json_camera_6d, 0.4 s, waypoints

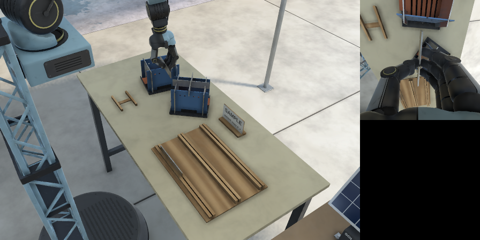R -70 -268 1575, 9 71 70, 92 -33 22, 0, tips 0 -12 175, 30 9 177, 0 8 177, -30 7 177. Camera 1940, 0 -74 -67
{"arm": {"position": [-0.070, -0.268, 1.575], "rotation": [-0.387, -0.624, 0.679, 0.918, -0.331, 0.218], "gripper": 0.000, "thumb": [0.000, -0.012, 0.175], "index": [0.030, 0.009, 0.177], "middle": [0.000, 0.008, 0.177], "ring": [-0.030, 0.007, 0.177]}}

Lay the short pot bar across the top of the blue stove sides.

{"arm": {"position": [-0.099, -0.340, 1.686], "rotation": [-0.361, -0.635, 0.682, 0.927, -0.322, 0.191], "gripper": 0.000, "thumb": [0.000, 0.011, 0.162], "index": [0.030, -0.002, 0.172], "middle": [0.000, -0.004, 0.172], "ring": [-0.030, -0.005, 0.172]}}
